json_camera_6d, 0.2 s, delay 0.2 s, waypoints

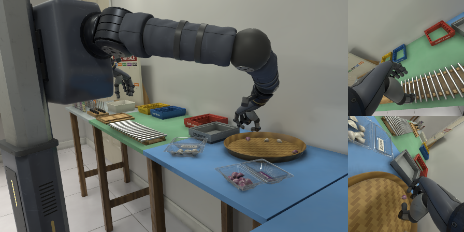R 285 56 1033, 27 89 37, -60 -15 79, 19, tips 17 24 106, 17 71 107, 7 44 74, -9 40 66, -22 39 59. L -235 -103 1291, 5 97 22, -65 20 -73, 60, tips 15 -10 124, 21 -84 125, 4 -84 125, -12 -85 122, -27 -87 109. Camera 352, -5 -97 -22
{"right": {"position": [0.285, 0.056, 1.033], "rotation": [-0.755, 0.431, -0.494, -0.599, -0.147, 0.787], "gripper": 0.019, "thumb": [0.017, 0.024, 0.106], "index": [0.017, 0.071, 0.107], "middle": [0.007, 0.044, 0.074], "ring": [-0.009, 0.040, 0.066], "little": [-0.022, 0.039, 0.059]}, "left": {"position": [-0.235, -0.103, 1.291], "rotation": [0.755, 0.101, -0.648, -0.654, 0.198, -0.730], "gripper": 0.060, "thumb": [0.015, -0.010, 0.124], "index": [0.021, -0.084, 0.125], "middle": [0.004, -0.084, 0.125], "ring": [-0.012, -0.085, 0.122], "little": [-0.027, -0.087, 0.109]}}

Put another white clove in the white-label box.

{"right": {"position": [0.362, 0.069, 1.057], "rotation": [-0.753, 0.499, -0.430, -0.562, -0.147, 0.814], "gripper": 0.020, "thumb": [0.017, 0.024, 0.106], "index": [0.016, 0.071, 0.108], "middle": [0.007, 0.043, 0.073], "ring": [-0.009, 0.040, 0.065], "little": [-0.021, 0.039, 0.059]}, "left": {"position": [-0.235, -0.103, 1.291], "rotation": [0.755, 0.101, -0.648, -0.654, 0.198, -0.730], "gripper": 0.060, "thumb": [0.015, -0.009, 0.124], "index": [0.021, -0.085, 0.125], "middle": [0.004, -0.084, 0.125], "ring": [-0.012, -0.085, 0.122], "little": [-0.027, -0.087, 0.109]}}
